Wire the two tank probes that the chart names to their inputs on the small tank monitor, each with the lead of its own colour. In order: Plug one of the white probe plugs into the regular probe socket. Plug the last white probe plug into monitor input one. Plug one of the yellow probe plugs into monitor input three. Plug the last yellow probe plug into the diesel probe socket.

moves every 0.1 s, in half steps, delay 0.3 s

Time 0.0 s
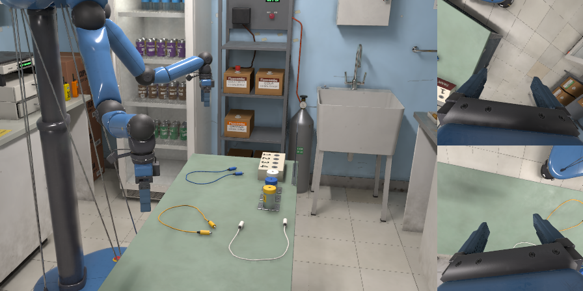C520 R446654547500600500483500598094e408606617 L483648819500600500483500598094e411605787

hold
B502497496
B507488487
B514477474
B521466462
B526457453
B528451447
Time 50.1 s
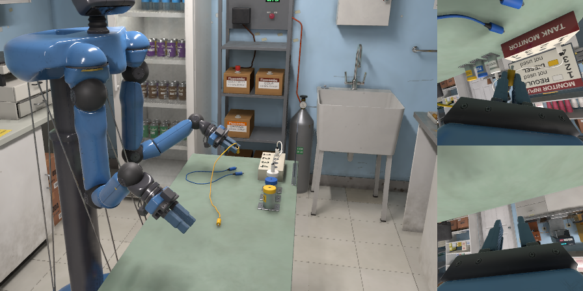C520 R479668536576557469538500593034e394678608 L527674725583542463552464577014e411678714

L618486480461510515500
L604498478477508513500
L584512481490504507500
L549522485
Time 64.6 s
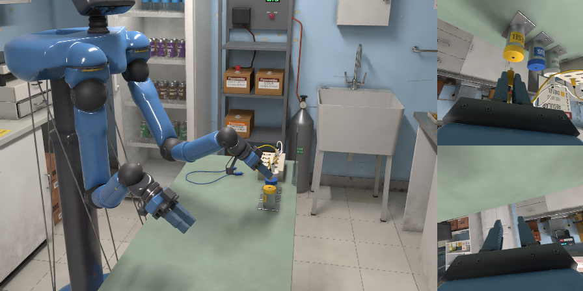C520 R479668536576557469538500593034e394678608 L549672641569570517476500597014e452661680

hold
L501510502
L501520502
L501524502
L501524502
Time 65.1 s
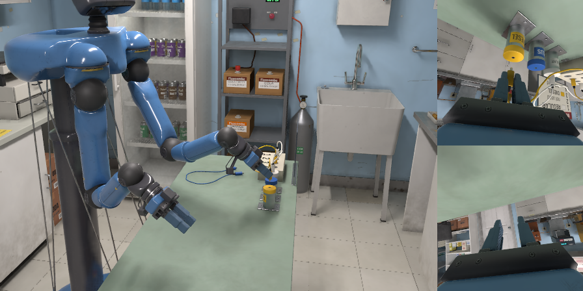C520 R479668536576557469538500593034e394678608 L549672641569570517476500597014e452661680

L501520502
L500514500
L500514500
L498516501498500501500
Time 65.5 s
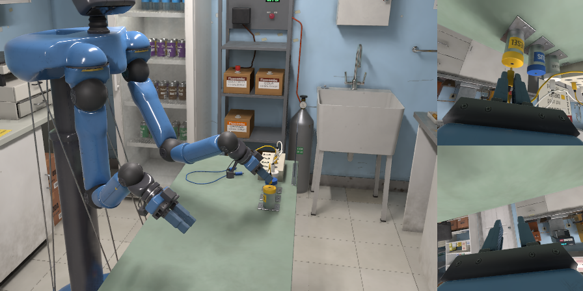C520 R479668536576557469538500593034e394678608 L549678641569570517476500597014e451662681

L498524501498500504500
L498532501500500507500
L498536501
L498542501500500510500
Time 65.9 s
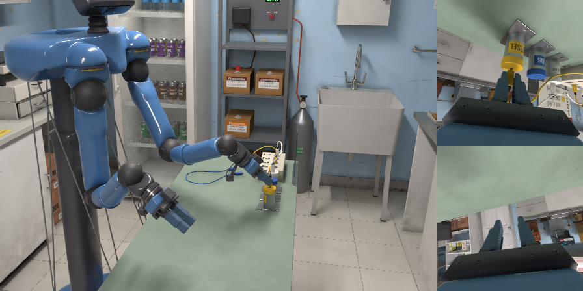C520 R479668536576556469538500593034e394678608 L549679641570569517476501597014e451663682

L498542501
hold
hold
L498540501
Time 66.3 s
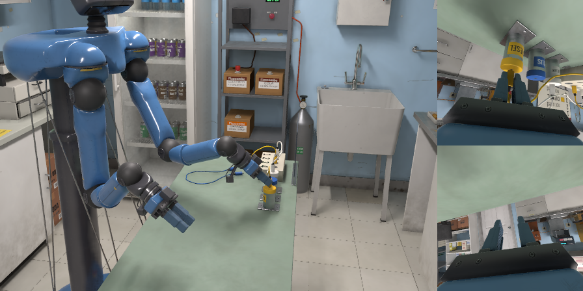C520 R479668536577556469538500593034e394678608 L549680641571569517475502597014e451663682

hold
L498542501
L498544501500502513500
L497546502
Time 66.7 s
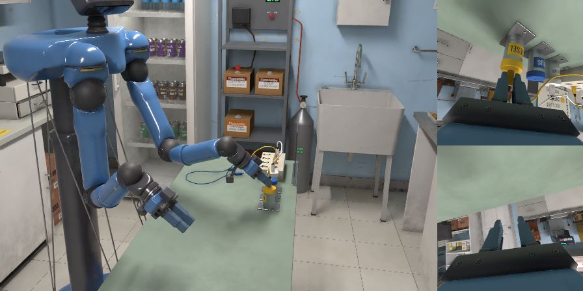C520 R479668536577556469538500593034e394678608 L549680641570569517475501597014e451663682

L497548502
L497548502500500513500
hold
hold
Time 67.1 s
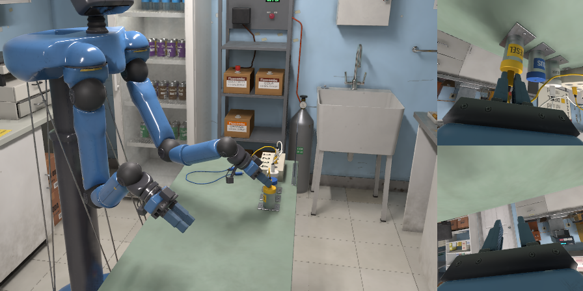C520 R478668536577556469538500593034e394678608 L549681641570569517476501597014e451663682

L498522501500500507500
L501500502502500503500
L501496502
hold
L500502500
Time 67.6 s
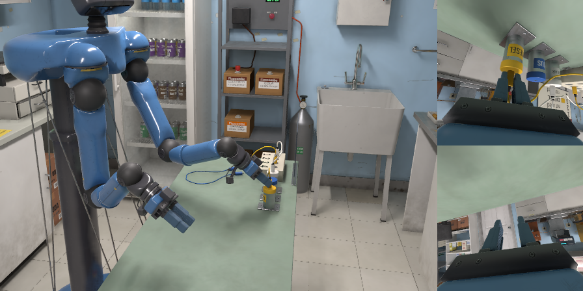C520 R479668536576557469538500593034e394678608 L549681641570569517476500597014e450663682

L498508501498500501500
hold
hold
L500504500501500502519
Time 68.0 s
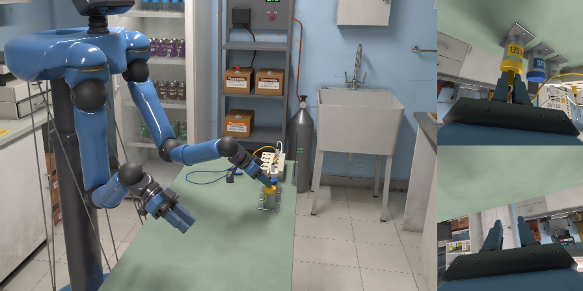C520 R479668536576557469538500593034e394678608 L549681641569570517476500597014e451663682

L500500500500500500500
hold
hold
hold
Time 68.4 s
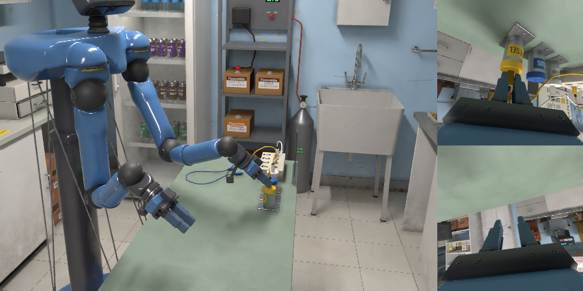C520 R479668536576557469538500593034e394678608 L549681641569570517476501597017e451663682

hold
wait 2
L489496499
L474492495
L451484495
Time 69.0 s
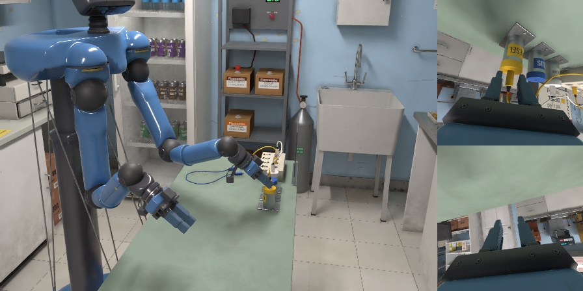C520 R479668536576557469538500593034e394678608 L549681641569570517476501597033e451663682

L430474501
L417460516
L414450529
L424452538
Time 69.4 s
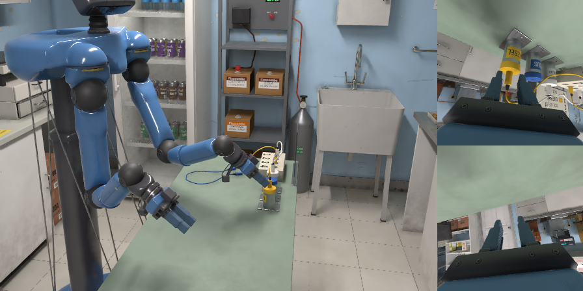C520 R479668536576557469538500593034e394678608 L541678640569570517476501597033e445666683

L438458540
L458470530
L476482518
L490492510
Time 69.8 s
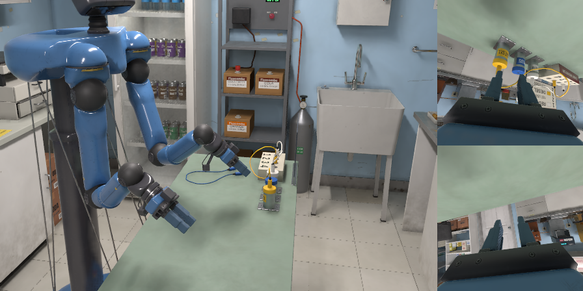C520 R479668536576557469538500593034e394678608 L523668647570570516476501597033e437670688

hold
hold
L500498500
hold
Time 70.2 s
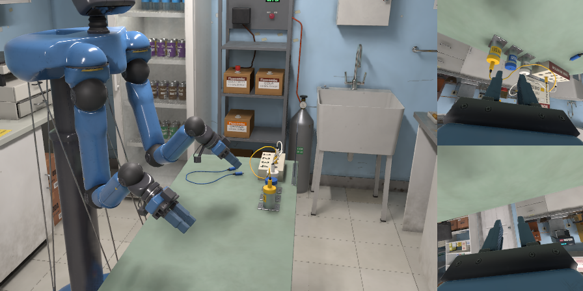C520 R479668536576557469538500593034e394678608 L519665650569570517476501597033e436671689

hold
hold
hold
hold
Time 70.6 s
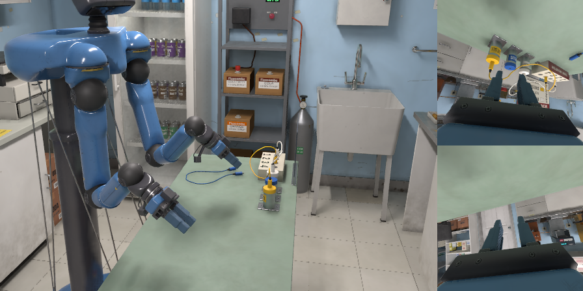C520 R479668536576557469538500593034e394678608 L519665650569570517476501597033e436671689

hold
hold
hold
hold
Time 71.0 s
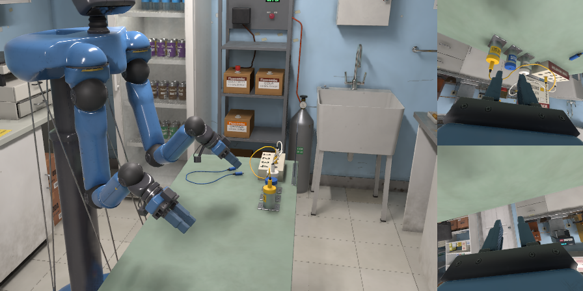C520 R479668536576557469538500593034e394678608 L519665650569570517476501597033e436671689

hold
hold
hold
hold
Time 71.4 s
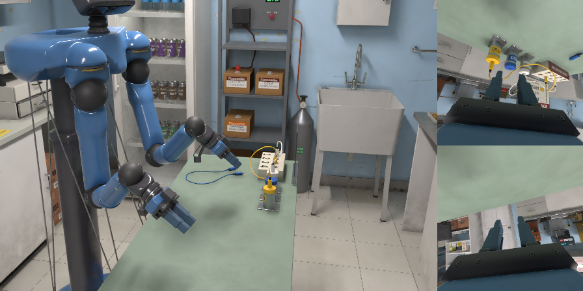C520 R479668536576557469538500593034e394678608 L519665650569570517476501597033e436671689

done
